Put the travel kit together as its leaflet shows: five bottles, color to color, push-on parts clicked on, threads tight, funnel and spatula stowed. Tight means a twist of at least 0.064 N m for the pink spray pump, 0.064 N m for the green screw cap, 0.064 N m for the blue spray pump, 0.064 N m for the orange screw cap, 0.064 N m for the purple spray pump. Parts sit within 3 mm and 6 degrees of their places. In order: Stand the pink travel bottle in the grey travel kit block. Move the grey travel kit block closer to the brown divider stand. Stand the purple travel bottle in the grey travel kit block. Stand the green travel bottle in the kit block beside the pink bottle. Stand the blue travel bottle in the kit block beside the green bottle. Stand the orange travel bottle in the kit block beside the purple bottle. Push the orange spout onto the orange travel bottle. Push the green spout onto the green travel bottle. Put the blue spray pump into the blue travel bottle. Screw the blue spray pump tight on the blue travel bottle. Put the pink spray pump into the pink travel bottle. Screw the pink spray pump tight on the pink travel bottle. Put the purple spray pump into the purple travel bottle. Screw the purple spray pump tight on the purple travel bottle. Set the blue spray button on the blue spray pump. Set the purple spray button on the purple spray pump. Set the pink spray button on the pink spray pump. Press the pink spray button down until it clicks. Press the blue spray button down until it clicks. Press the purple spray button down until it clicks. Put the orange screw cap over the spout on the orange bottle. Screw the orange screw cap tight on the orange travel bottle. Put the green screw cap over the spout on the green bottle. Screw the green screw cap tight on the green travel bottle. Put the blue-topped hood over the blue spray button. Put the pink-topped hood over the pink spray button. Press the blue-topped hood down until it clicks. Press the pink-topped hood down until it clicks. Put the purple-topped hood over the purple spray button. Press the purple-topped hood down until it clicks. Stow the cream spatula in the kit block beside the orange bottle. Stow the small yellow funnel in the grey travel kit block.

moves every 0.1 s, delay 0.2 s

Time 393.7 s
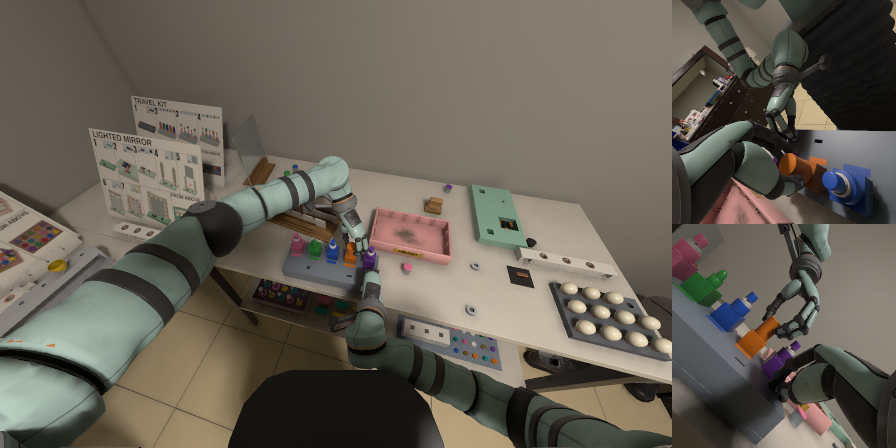C549 R528639321515582556521442579000t513544602i522540603m504537600e585621248 L516625339499600500430500571027t513480604i520440605m505440605e451569307 E500545

L500499499501452499500e462488498
L500498499500452499500
L500498499500453499500
L500499498500454499500i500499500e494491501
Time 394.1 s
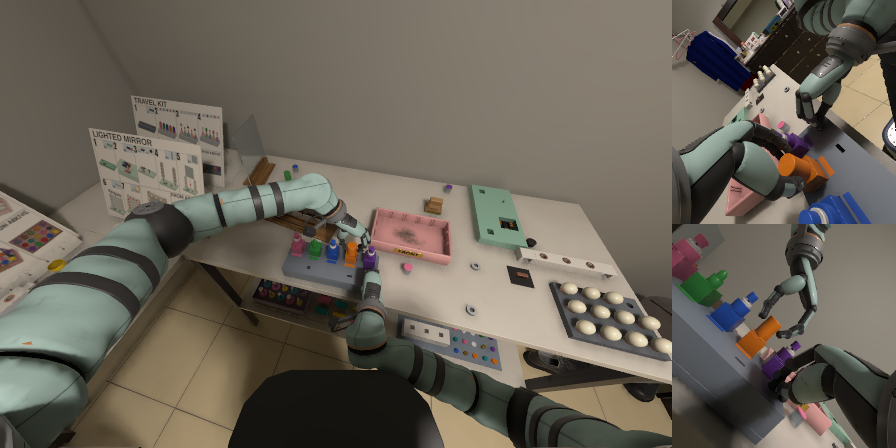C549 R528639321516582556521442579000t513544602i522540603m504537600e585621248 L516626339499600500400499506029t513482604i520440605m505439605e432567307 E500545

L500499498500454500500
L501498500500452500500
L501498501501451499500
L500498501501452500500
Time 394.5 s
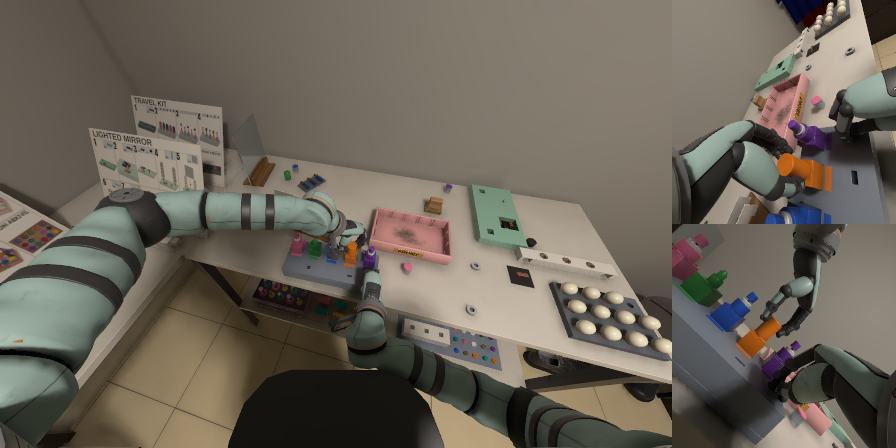C549 R528639321516582556521442579000t513544602i522540603m504537600e585621248 L516626338499600499421499439030t513482604i520439605m505439605e428563307 E500545

L500498501501460500500
L500498500501470501500
L499499499500482501500
hold
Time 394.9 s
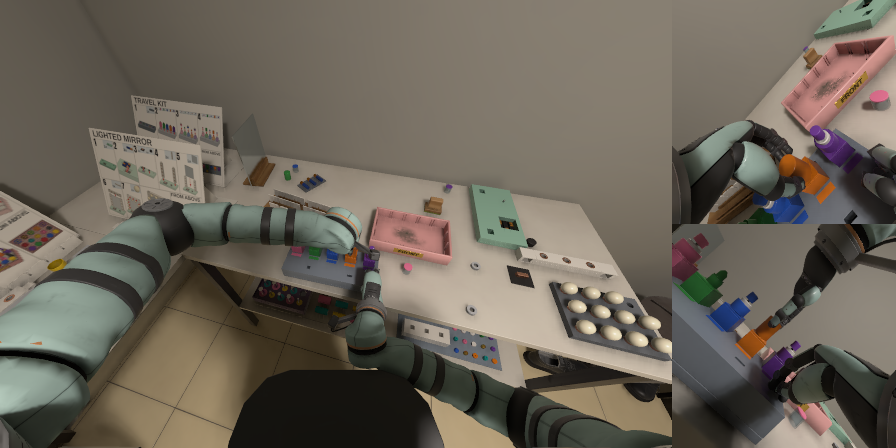C549 R528639321515582556521442579000t513544602i522540603m504537600e585621248 L516625339501600499483500401030t513482604i520439605m505439605e439569308 E500545

hold
Lt500498500i500501500m500501500
Lt500495500i500505500m500505500
hold
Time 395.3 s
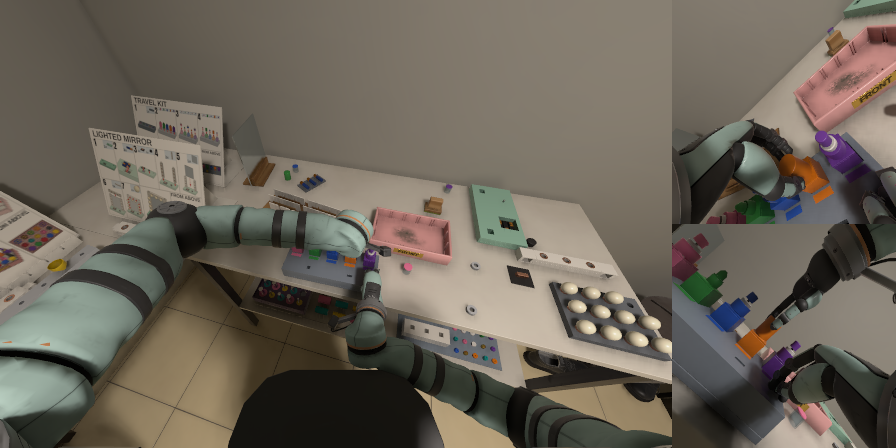C549 R528639321515582556521442579000t513544602i522540603m504537600e585621248 L516625339500600499493499400030t513482604i520439605m505439605e440569308 E500545

Lt500496500i500505500m500505500
Lt500501500i500505500m500499500
Lt500499500i500501500m500501500
Lt500493498i499502499m500503499
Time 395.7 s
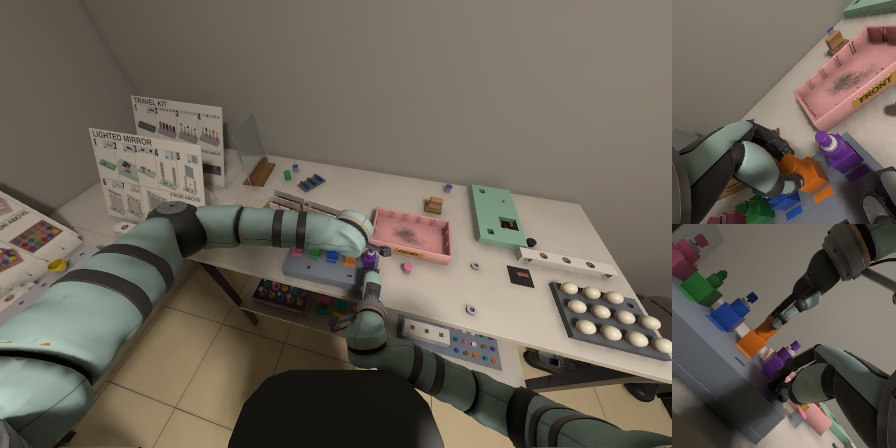C549 R528639321515582556521442579000t513544602i522540603m504537600e585621248 L516625339500600499493499400023t513479605i520444605m505443605e440569308 E500545

Lt501488497i499503499m500505498
Lt501491498i499503499m500504499
L500498500500506500500t501491498i499504499
L500498500500513500500m500504499
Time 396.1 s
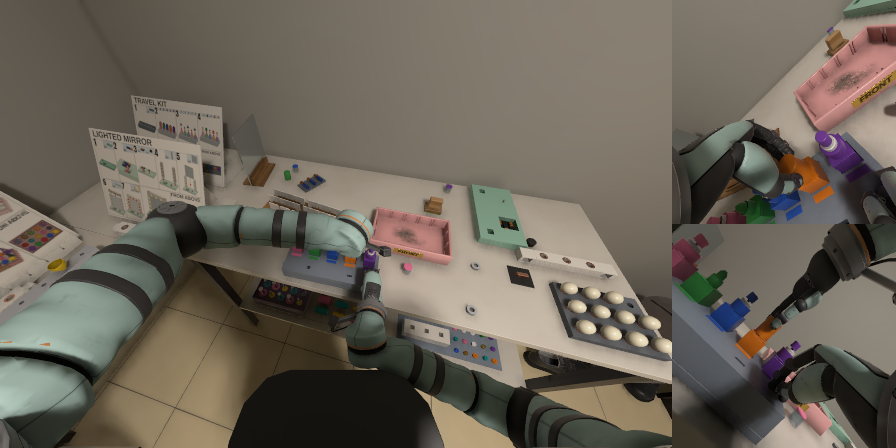C549 R528639321515582556521442579000t513544602i522540603m504537600e585621248 L516625339500600499493499400021t513477604i520444605m505444605e440569308 E500545

L500499499500522500500m500505498
L500499499500529500500t500491498e480493499
L500499499500533499500t500489497i500505499
L500499499500534499500t500488497i500506499m500506498
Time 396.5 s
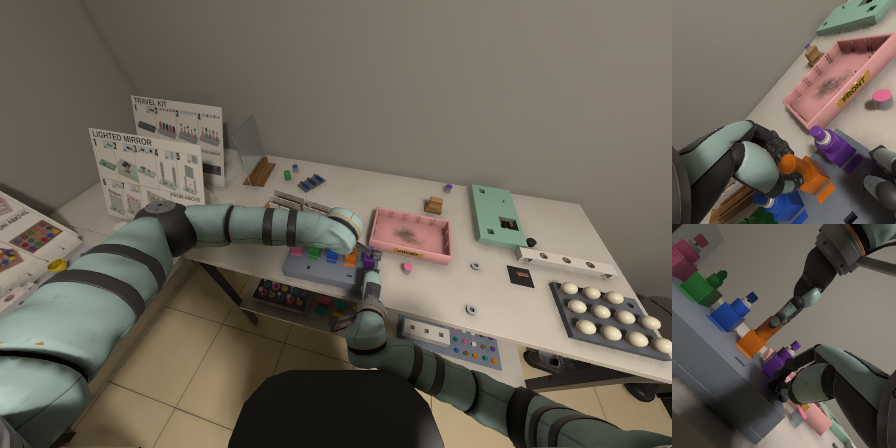C549 R528639321515582556521442579000t513544602i522540603m504537600e585621248 L516625339500600499468499405021t513477604i520444605m505444605e436569307 E500545

L499499499500534500500t501487497
Rm500504503 L499499499500534500500i499506498
L500499499499534500500
L500499500499533500500
